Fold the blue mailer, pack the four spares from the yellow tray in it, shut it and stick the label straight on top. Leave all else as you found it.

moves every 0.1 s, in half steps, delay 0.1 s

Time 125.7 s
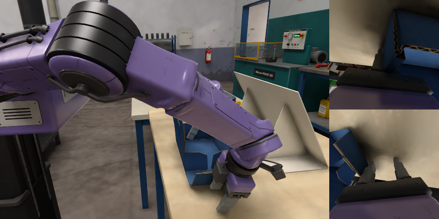C518 R533596361472591531506534406052e484501316 L525597450456590497507500400013e482512486

R487446547498488531500
R493456536
R495474527501494514500
R499494515501498506500
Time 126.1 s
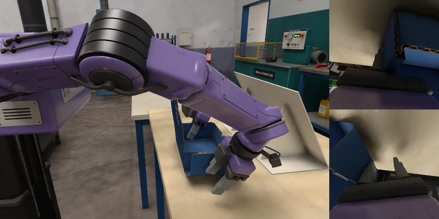C518 R531588367457586528506534406051e487501323 L525597450456590498506500400013e482512486

hold
hold
R498512513531500502500
R498516521562500502500
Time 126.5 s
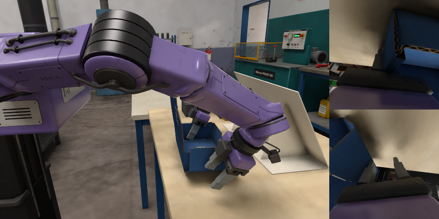C518 R531587367456585528506535406051e487501323 L525597450456590498506500400013e482512486

R498520531589502505500
R499520535597502507500
R498518539595502507500
R498512541585502505500
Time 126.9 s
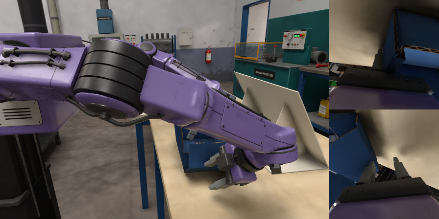C518 R531589371454563562505572431052e485517317 L525598450457590498506500400013e482512486

R498504539551502502500
R497496537516502501500
R497484533484500499500
R496478531463500499500
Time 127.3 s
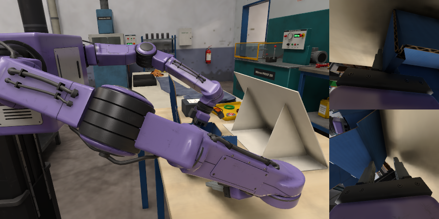C518 R530588377454542578503589454053e484523318 L525597450456590498506500400013e482512486

R496474531451498498500
R497474533445496499500
R497474537440496498500
R498478541438496498500
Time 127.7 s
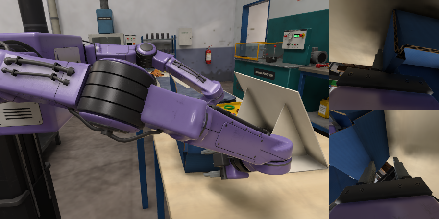C518 R529584382453560565504575434052e486511320 L525597450456590497506500400013e482512485

R499482547434496499500
R498486551435496501500
R498486562445496501500
R496490570458498502500
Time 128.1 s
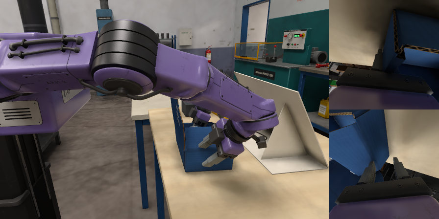C518 R529581388452579539506547412050e490500332 L525597451456590497507500400013e482512486

R494502562472498502500
R498518539476500501500
R499534516475500499500
R501544506471500498500
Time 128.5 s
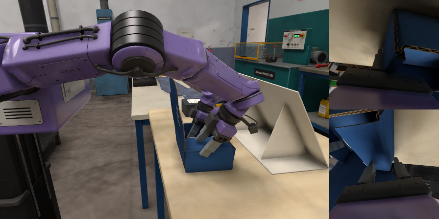C518 R528581397452584524507530405052e491500343 L525597450456590497507500400013e482512485

R502550498465500499500
R502552489463500499500
R503554477463500499500
R504548469467500498500
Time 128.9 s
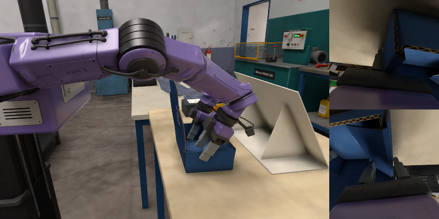C518 R528588397452587508507513401052e492503352 L525597450456590497507500400013e482512485

R505534473477500497500
hold
hold
hold
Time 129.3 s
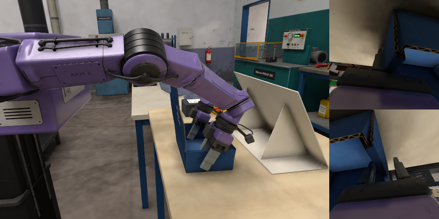C518 R528593393453588497507500400052e491505355 L525597450456590497507500400013e482512485

hold
R502502500500500500497
hold
R502502500500500502497
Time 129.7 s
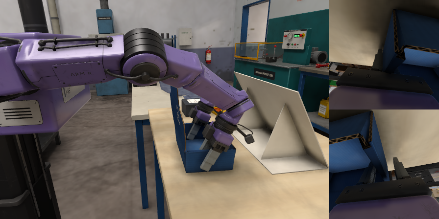C518 R528593393454589497507500400049e491505355 L525597450456590497507500400013e482512485

hold
R502502498498500500497
hold
R502502498498500500497
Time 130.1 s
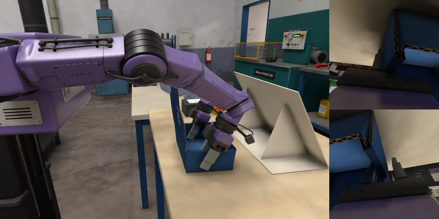C518 R529593393453588497507500400044e491505355 L525597450456590496507500400013e482512485

hold
R502502500500500500497
hold
R502502500500500500497
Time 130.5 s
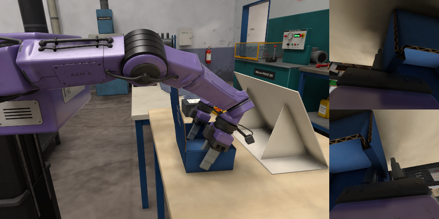C518 R528593393453588497507500400038e491505355 L525597450456590496507500400013e482512485

hold
R502500500500500500497
hold
R502500498500500500497
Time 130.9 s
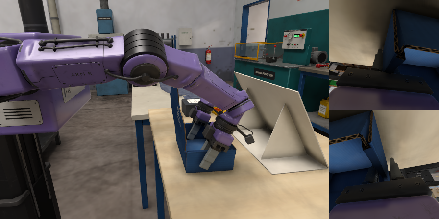C518 R528593393453588497507500400033e491505355 L525597450456589496508500400013e482512485

hold
R502500498500500500497
hold
R502502500500500500497
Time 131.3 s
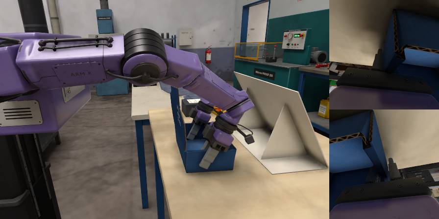C518 R528593393453588497507500400027e491505355 L525597450455589496507500400013e482512485

hold
R502502498498500500497
hold
R502500498498500500497
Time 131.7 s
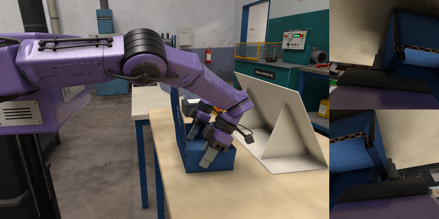C518 R528593393453588497507500400022e491505355 L525597449455589496507500400013e482512485

hold
R502502498500500500497
hold
R502502498498500500497
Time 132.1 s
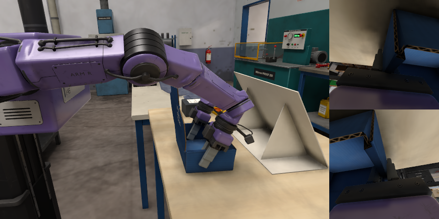C518 R528593393453588498507501400019e492505354 L525597450456589496507499400013e482512485

hold
hold
R502502498498500500497
hold
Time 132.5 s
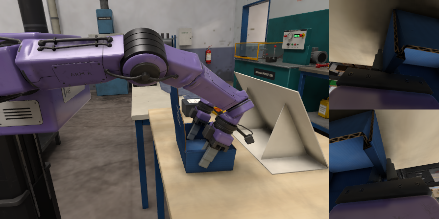C518 R528593393453588498507501400017e491505354 L525597450455589496507499400013e482512485

R504510499
R505518503
R505526503
R505534503
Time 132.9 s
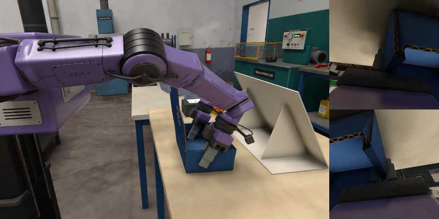C518 R528593393454589498507501400017e491506355 L525597449456590496508500400013e482512485

R504540501
R504540501
R502536502
hold
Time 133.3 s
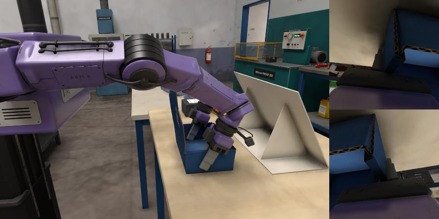C518 R529596393454589497508501400018e491509356 L525598450456590496508499400013e482512485

hold
R500522500498500502500
hold
R498520500
R498522500499500504496
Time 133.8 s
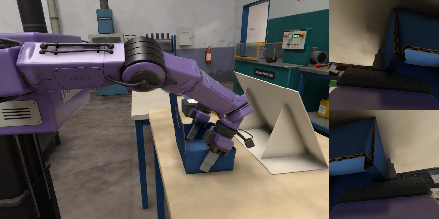C518 R529597393454589497508501400017e491509356 L525597450456590496508499400013e482512485

R498526500499500504509
R498530500
R498532500497502505509
hold
hold
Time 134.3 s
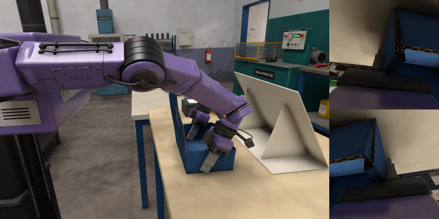C518 R530598393457590497508501400018e491509356 L525597449456590496508499400013e482513485

R494528501
R494528501498500511500
hold
hold
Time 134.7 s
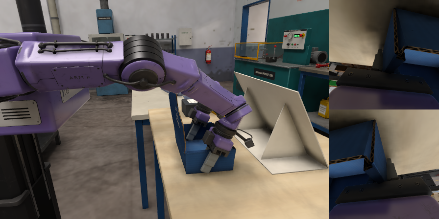C518 R530598393458591497507500400018e491508356 L524597449456590496508499400013e482513485

hold
R494510499498500513506
R493496497
R493488497498498513500
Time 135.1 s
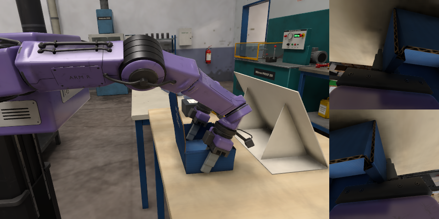C518 R530598393458591497508501400018e491508356 L524597449455589496508499400013e482512485

R493486497
R494488499498500509506
hold
R500496498499500504506
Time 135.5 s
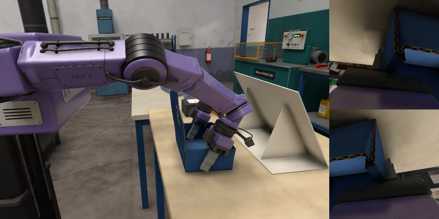C518 R529596393455589496508500400015e492507356 L525597450454589496507499400013e482512485

hold
R502500498501500504506
R500500500
hold
hold
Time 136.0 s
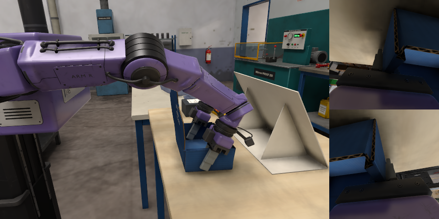C518 R529596393455589496509500400014e491507356 L525597450454589496507499400013e482512485

R500506500501500504509
R500512500
R500520500
R500524500
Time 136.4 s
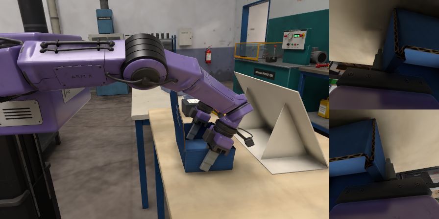C518 R529597392454589496508500400014e491508356 L525597450455589497507500400013e482512485

R500528500
R500530500
R500530500
R498530500500502508509
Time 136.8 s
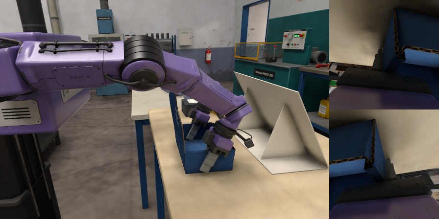C518 R529598392457590496509500400014e491508356 L524597450456590496507500400013e482512485

R498530500
hold
hold
hold
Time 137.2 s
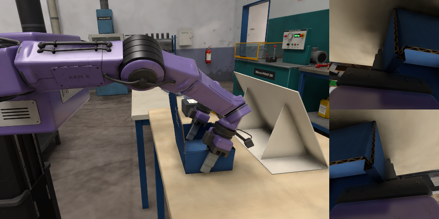C518 R530598392458591496509500400015e491508356 L524597449456590496508500400013e482513485

hold
hold
hold
R494514499498502513507 L500504502499500506507
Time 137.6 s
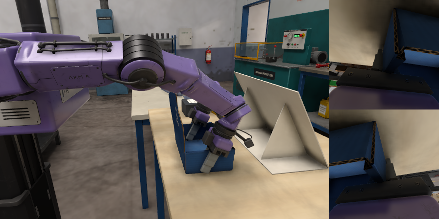C518 R530598392458591496509500400015e491508356 L524597449456590496508500400013e482513485

R488502500 L494502501
R465500497 L471502498
R438500496 L444502497501500506500
R411502495e500454457 L417502494
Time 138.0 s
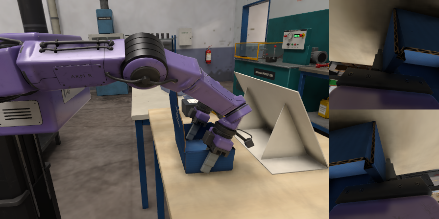C518 R529598392457590496509500400014e492504354 L523597450455589496508500400013e481510489

R403502493e497456456 L407502492
R415502493 L419502492
R436504495 L439504492
R458504496 L462504495
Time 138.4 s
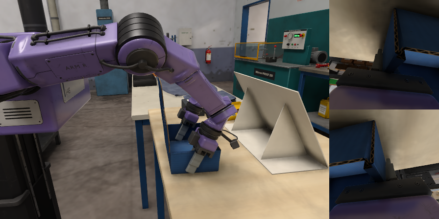C518 R515598391456590496508500400014e491497347 L510597449454589497508500400013e479505496

hold
L489504498
hold
hold
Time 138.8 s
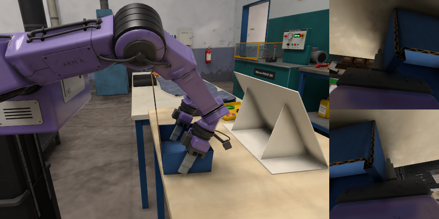C518 R512597391456590496508500400014e491495346 L507597448454589497508500400013e478504497

R494504501499502506536 L498504498499498504537
L496502499502498508500
L483490506517498525500
R494504499497502507500 L473480509533498540500
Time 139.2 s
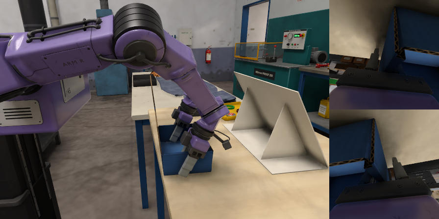C518 R511597391455589497508500400050e491496347 L506597448453588497508501400050e479504496

R489498496490502512500 L473488509533498540500
R484492491480502520500 L482506504
R477486488471502526500 L490520502
R478482490467502529500 L494526501
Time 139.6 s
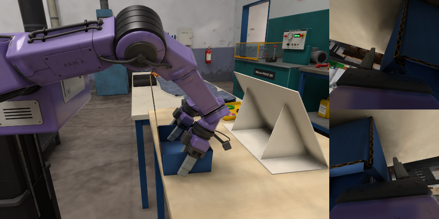C518 R510596391449586492507495400050e491497350 L503594450440579508508517402050e481505488

R484490493476502523500 L494526501
R495500495 L494526499
R499508496
R502514498496500503500 L492522500
